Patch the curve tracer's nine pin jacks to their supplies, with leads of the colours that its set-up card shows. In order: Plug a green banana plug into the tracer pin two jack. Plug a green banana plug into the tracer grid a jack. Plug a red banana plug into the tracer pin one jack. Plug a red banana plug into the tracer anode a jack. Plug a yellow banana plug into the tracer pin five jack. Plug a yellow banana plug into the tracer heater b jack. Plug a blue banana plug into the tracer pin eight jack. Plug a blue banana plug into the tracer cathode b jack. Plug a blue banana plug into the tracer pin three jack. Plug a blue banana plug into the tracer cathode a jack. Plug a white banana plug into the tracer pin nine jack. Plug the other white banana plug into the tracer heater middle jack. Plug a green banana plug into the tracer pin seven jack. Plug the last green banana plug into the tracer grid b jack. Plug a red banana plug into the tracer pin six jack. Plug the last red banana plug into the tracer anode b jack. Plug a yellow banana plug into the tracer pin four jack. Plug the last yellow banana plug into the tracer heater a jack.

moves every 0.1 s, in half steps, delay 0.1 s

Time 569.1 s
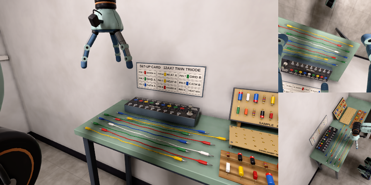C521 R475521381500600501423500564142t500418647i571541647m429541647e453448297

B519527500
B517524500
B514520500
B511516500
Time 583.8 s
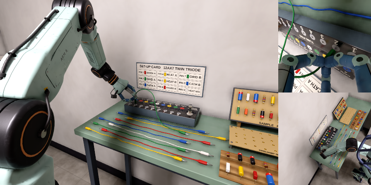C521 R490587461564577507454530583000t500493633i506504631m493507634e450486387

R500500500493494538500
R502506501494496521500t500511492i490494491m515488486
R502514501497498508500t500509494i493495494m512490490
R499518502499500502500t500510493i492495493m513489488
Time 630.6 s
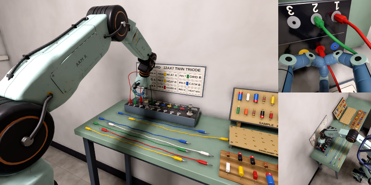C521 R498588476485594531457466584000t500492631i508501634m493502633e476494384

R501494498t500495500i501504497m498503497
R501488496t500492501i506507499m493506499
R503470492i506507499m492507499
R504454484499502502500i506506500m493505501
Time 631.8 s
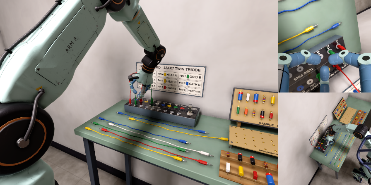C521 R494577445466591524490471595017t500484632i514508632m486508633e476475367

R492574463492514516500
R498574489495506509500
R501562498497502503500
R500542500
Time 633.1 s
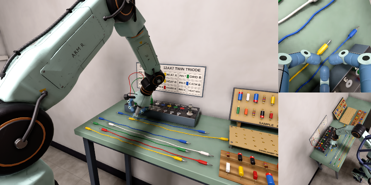C521 R489601439462588528516477596017t500484632i514508632m486508633e481482371

R497544501
R501534498
R500522500
R500510500
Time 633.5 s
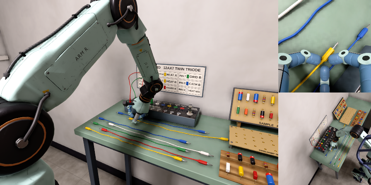C521 R489608439462588528517476596016t500484632i514508632m487508633e482486374

R498508499
hold
Ri499499501
Rt500500501m498499501
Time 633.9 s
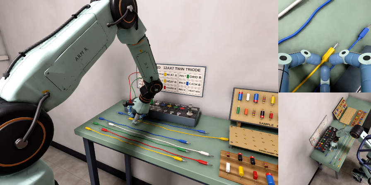C521 R489608439463588529517476596017t500484632i515509632m487508632e483486374

Rt500504501i496498501m503497501
Rm503497500
Rt500505500i496498500m504497500
R498510499t500500499i495497500m504497499
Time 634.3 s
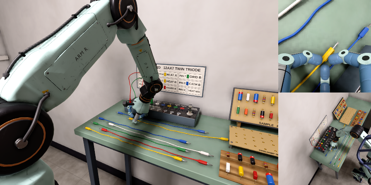C521 R489608439462588529517476596012t500487633i514508633m489507633e483486374

Rt500500499m504497500
Ri500499500m504497500
Rm504497500
Rm502498500
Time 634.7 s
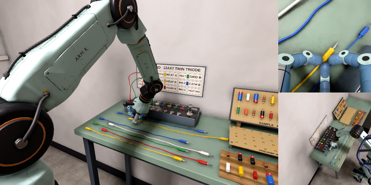C521 R489608439462588529517476596009t500487632i514509632m494504633e483486374

Rt500503498i495496497m504497496
Ri494496498
hold
Rt500503498m503496496
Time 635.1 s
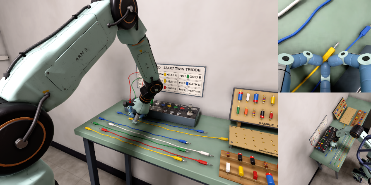C521 R489608439462588529517476596006t500487632i511508630m495505632e483486374

R496506499
R495500496t500504498i498497500m504496496
R496492494
R494482494t500505497i497496499m506495495
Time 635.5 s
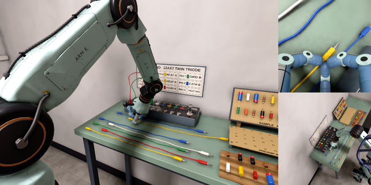C521 R488608438462588528517476596005t500488632i509507629m495504632e483486374

R495472492t500506497i497497498m507494494
R496466494t500506497i496497498m508494493
R499468497t500506496i495497497m509493492
R500480500t500506496
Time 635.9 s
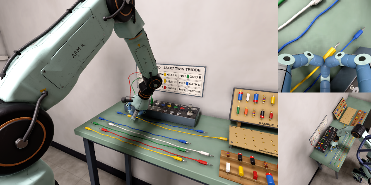C521 R487602437462588528517476596002t500489632i508505629m495504633e481482371

hold
hold
R500500500
hold
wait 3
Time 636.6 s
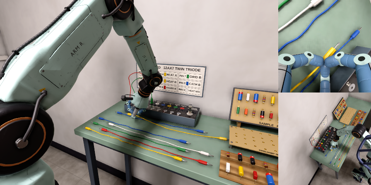C521 R488600437462588528517477596002t500490632i508504629m495504633e480480370

hold
hold
hold
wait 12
R493490478500496500500
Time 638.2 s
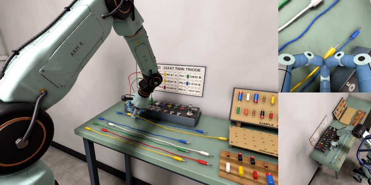C521 R488600437462588528517477596002t500490632i508504629m495504633e480480370

R485478454500492500500
R478468432500484500500
R472462420500476500500
R467462416500472500500t500507496i494497497m511493491
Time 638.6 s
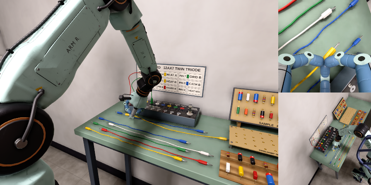C521 R485596428460588526510476597002t500490632i508504629m495504633e478474365

R460464415498470499500t500508495i493497496m512492490
R455470420497468501500t500509494i492496494m513491488
R450472420499468502500t500510494i491496494m514490488
R445476423499470502500
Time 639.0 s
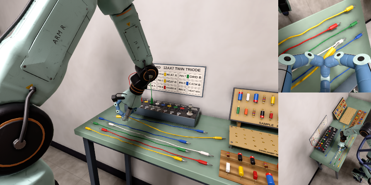C521 R475588407456588516486476596001t500490632i507503629m495505633e471463353

R442478426498472499500
R445482433498478499500t500510493i491496493m515490487
R458484451498484499500
R494484494498490487500t500508494i492497494m513490489
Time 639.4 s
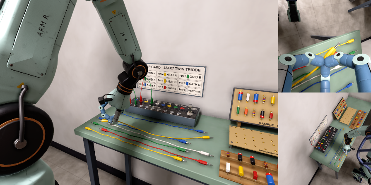C521 R464584393454588508470476592000t500491632i507503630m495505633e465457346

R529480536499496472500t500509493i491496493m515490487
R542476555502498460500t500508495i492497495m513490489
R543472558502496452500t500507495i494498496m511491491
R537472556504496448500
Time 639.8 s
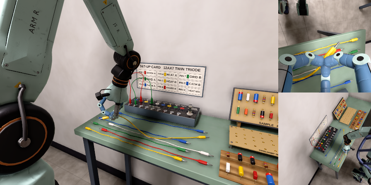C521 R468579397471596507462482591000t500491632i507503630m495505634e459454342

R532474554504498448500t500508494i492497495m513490489
R527476550504498448500t500509494i491497494m514490488
R525476547504498448500t500508494i492497495m513490489
R522478546503498446500t500510493i491497493m514490487
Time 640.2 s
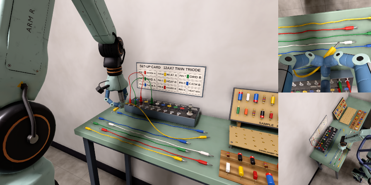C521 R476574409509599509456496590000t500491633i507502630m495505634e454453341

R522482546503498446500i490496492m515489486
R521484548505496446500
R523486547505496446500t500511492
R525486549505498446500
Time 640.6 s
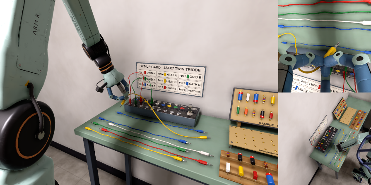C521 R482568421550586513455513589000t500491633i507502630m495505634e450456351

R527488554505498444500
R536492560505498446500
R550494563503498450500
R573496558501498467500
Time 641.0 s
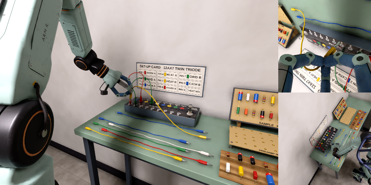C521 R488565432576563516461524589000t500491633i507502630m495505634e448462363

R590502552
R588516538
R571530526501500498500
R543540511
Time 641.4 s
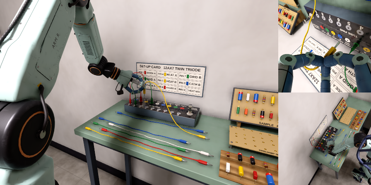C521 R507567445584551518464529589000t500491633i507502630m495505634e454473374

R516538502
R505524498t500509494i491497494m514490488
Rt500508495i493498496m512491490
hold
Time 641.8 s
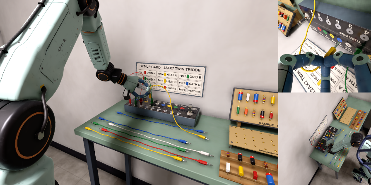C521 R510573446585550518464529589000t500491633i507502630m495505634e455476377

Ri493498495
R500502500
R501512503
R503524503502500501500
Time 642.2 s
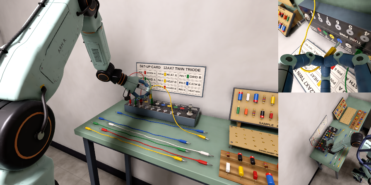C521 R511573446584550518464529589000t500491633i507503631m495505634e455476377

R505530504502502501500
R503530503502502501500
R502528505
R502524505501500503500
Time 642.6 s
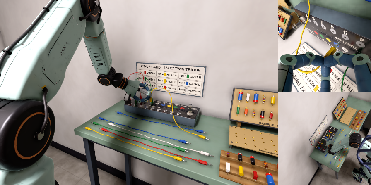C521 R511580447584551518465527590000t500491633i507503631m495505634e456480382

R506518506
R512512509
R514510509
R512508509
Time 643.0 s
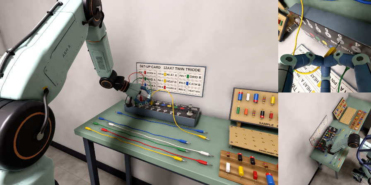C521 R513583448584551518465527590000t500491633i507503631m495505634e457483383

R510506508
R506506506
R501506503
R498506499t500508494i492497495m513490489
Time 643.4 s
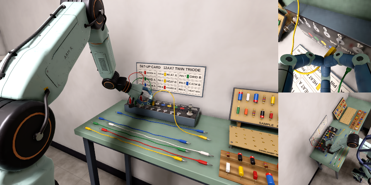C521 R515584450584551518465527590000t500491633i507502631m495505634e458484384

R499508497i493498495
R499506497
R499504497
R498504499t500509493i491497494m513489488
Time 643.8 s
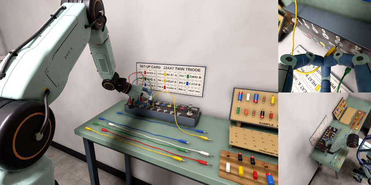C521 R515586449584551518465527590000t500491633i507502631m495506634e458485385

Rt500510493i490496493m515489487
Rt500511492i489496492m516488485
hold
hold
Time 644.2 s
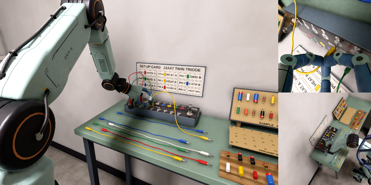C521 R514586449584551518465527590000t500491633i507502631m495506634e458485385

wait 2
R501500498491496518500t500513490i487494489m518487482
R503500499481490534500t500516487i483492484m522484476
R503500499479488541500t500515488i484493486m521485478
R501500498478488543500t500512491i487495490m518487483
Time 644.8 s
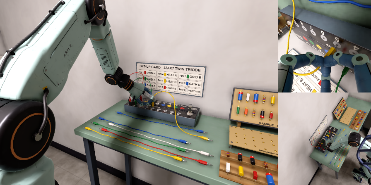C521 R515586449574565516456528585000t500492633i507502631m495506635e460482382

R500500500478486543500t500514490i485493488m520485480
R500500500482486538500t500513490i486494488m519486481
R499506502489492526500
R499514502
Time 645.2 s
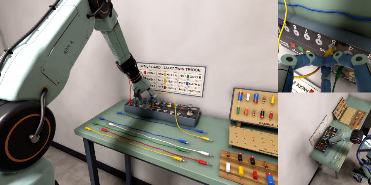C521 R514587449550586511440525576000t500492633i507502631m495506635e465478377

R500520500
R501526498t500515489i484493486m521484478
R501532498t500516488i483492484m523484476
R500532500t500517487i482491483m524483474
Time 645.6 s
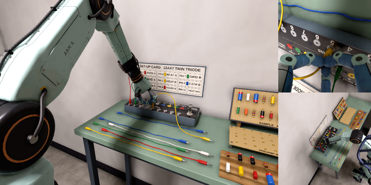C521 R514588449549587511440524576000t500492632i507502631m495506635e465479377

hold
hold
hold
hold
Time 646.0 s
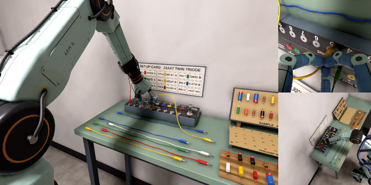C521 R514589449549586511440524576000t500491632i507502630m495506635e466480378

hold
hold
hold
hold
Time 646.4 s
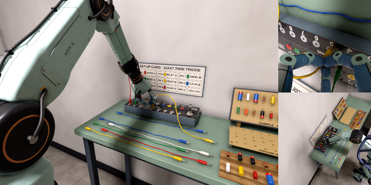C521 R514589449549586511440524576000t500491632i507502630m495506635e466480378

hold
hold
R500512500t500517488i483492484m523484475
R500500500t500511492i488496490m516488483
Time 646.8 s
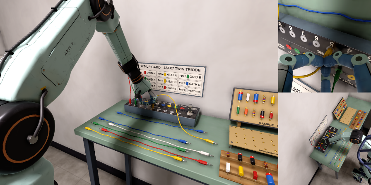C521 R514589449549586511440524576000t500491632i507502631m495506635e466480378

R500494500t500500498i499502498m502496493
R496488499t500493500i507506501m492502497
R489468496t500492500i507506502m490503498
R484450490t500493501m491503501
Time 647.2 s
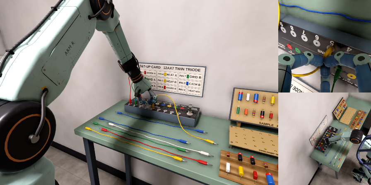C521 R513587449549587510440525576007t500487632i510505631m492506631e465479377

R498442470496498501500t500498501m496502501
R520442444490498503500
R551464429485498505500t500501500
R574494425481496506500
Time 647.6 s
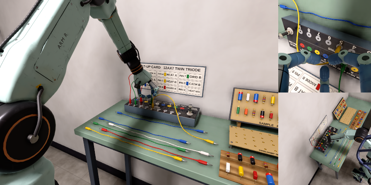C521 R515575440548588507439527574017t500483633i514508632m486508632e464471369

R583514424476494506500
R583520424474494508500
R582526426472494507500
R580536427472494507500
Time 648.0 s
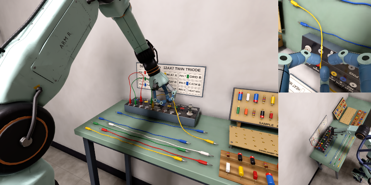C521 R534577423543590493434537566017t500484633i514508632m486508632e471471365

R576544430474494508500
R576550432475496506500
R576552432479496505500
R573552435484496503500
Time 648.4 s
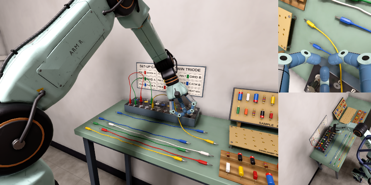C521 R551588407539589477429545555017t500484633i514508632m486508632e482478367

R563552442491498501500
R552550451
R532544469
R516536485
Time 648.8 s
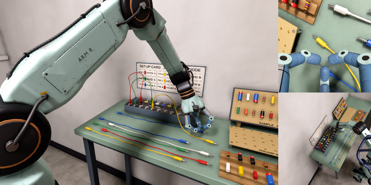C521 R564599395538588472428547551017t500484633i514508632m486508632e492486366

R506520496
R501506498
hold
hold
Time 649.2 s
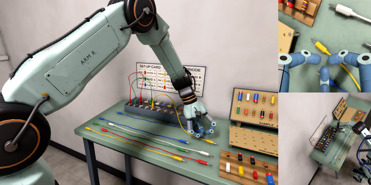C521 R565602394538588473428547551017t500484633i514508632m486508632e495489367

R505506493500496500500
R510514484500492500500
R511522483500492500500
R507526486500492500500
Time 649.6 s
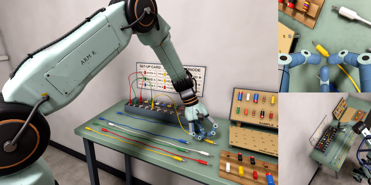C521 R567604392539588474426547549017t500484633i514508632m486508632e495489366

R505524491
R503516497
R500510500
hold
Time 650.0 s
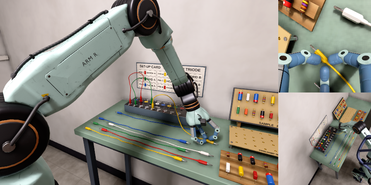C521 R568608391540588475425547546016t500484632i514508632m486508632e497491366

Rm500500501
hold
Rt500504501i496498500m504498501
hold
Ri496498500m504498500
Rt500504501i496498500m505498500
